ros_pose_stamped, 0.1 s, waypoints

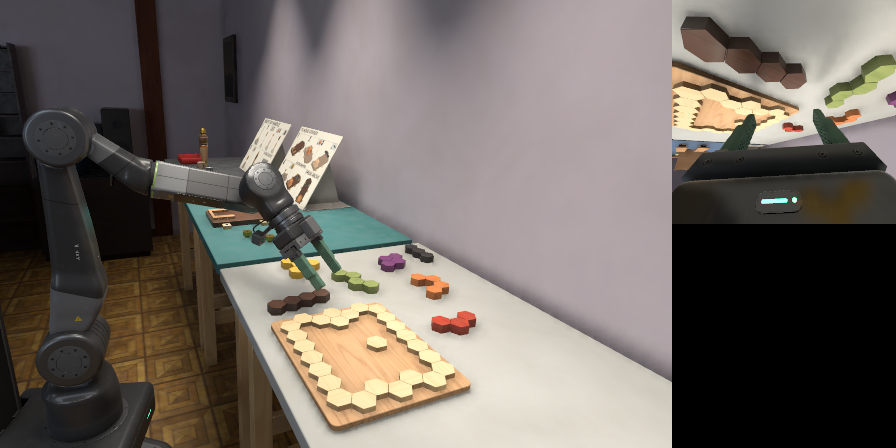R 574 -51 888, 58 -32 -75, 47 88 -1, 82. Camera 470 -857 1245, 14 95 -29, 99 -14 3
pose: {position: {x: 0.5742, y: -0.0514, z: 0.8884}, orientation: {x: 0.226, y: 0.908, z: -0.089, w: 0.343}}
gripper: {position: 0.0823}

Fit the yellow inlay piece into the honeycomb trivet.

pose: {position: {x: 0.5468, y: 0.0432, z: 0.8884}, orientation: {x: 0.153, y: 0.923, z: -0.060, w: 0.349}}
